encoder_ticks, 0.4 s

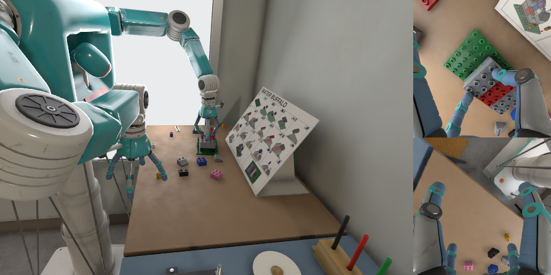R joints 49 54 -74 135 59 -87 -1, 272 -201 111, 0 1 -100, 0 100 1, 126, tips 0 -73 123, 72 0 123, 0 72 123, -72 0 123. L joints 89 38 -121 84 100 -42 -124, 488 217 66, 4 0 -100, 100 -4 4, 44, tips 0 28 122, 98 0 106, 0 -29 122, -96 0 108. Torso joints 524. Base. Camera 410 -724 478, 7 90 -42, 100 -5 6
2602,2666,1210,3580,2721,1062,2036,126,0,-73,123,72,0,123,0,72,123,-72,0,123,3061,2484,667,3007,3191,1569,634,44,0,28,122,98,0,106,0,-29,122,-96,0,108,524,0,0,2048

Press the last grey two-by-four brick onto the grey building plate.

2602,2665,1210,3580,2721,1062,2035,126,0,-73,123,72,0,123,0,72,123,-72,0,123,3068,2491,667,3018,3186,1568,642,29,0,5,111,98,0,107,0,6,103,-99,0,105,524,0,0,2048
